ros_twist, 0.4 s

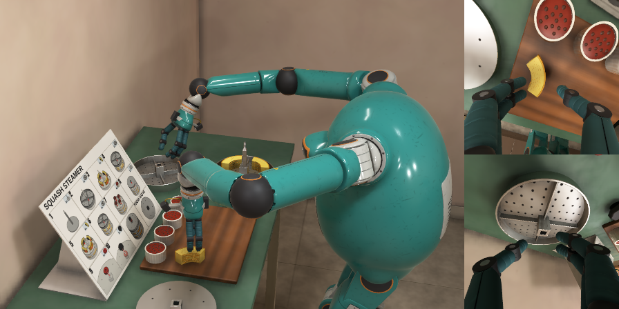R 680 -60 92, 32 47 -82, -83 56 0, 45, tips 0 -32 146, 12 31 147, -12 31 147. L 404 337 78, 0 0 -100, 49 -87 0, 48, tips 0 33 146, 12 -32 147, -12 -32 147. Base. Camera -160 1551 1097, 31 -82 -49, -93 -36 2

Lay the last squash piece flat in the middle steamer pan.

right_twist: {linear: {x: 0.000, y: 0.000, z: 0.000}, angular: {x: 0.00, y: 0.00, z: 0.00}}
right_gripper: {position: 0.046}
right_thumb: {thumb_x: 0.000, thumb_y: 0.000, thumb_z: 0.000}
right_index: {index_x: 0.000, index_y: 0.000, index_z: 0.000}
right_middle: {middle_x: 0.000, middle_y: 0.000, middle_z: 0.000}
left_twist: {linear: {x: 0.012, y: 0.024, z: -0.005}, angular: {x: -0.01, y: 0.01, z: 0.02}}
left_gripper: {position: 0.048}
left_thumb: {thumb_x: 0.000, thumb_y: 0.000, thumb_z: 0.000}
left_index: {index_x: 0.000, index_y: 0.000, index_z: 0.000}
left_middle: {middle_x: 0.000, middle_y: 0.000, middle_z: 0.000}
cmd_vel: {linear: {x: 0.000, y: 0.000}, angular: {z: 0.000}}
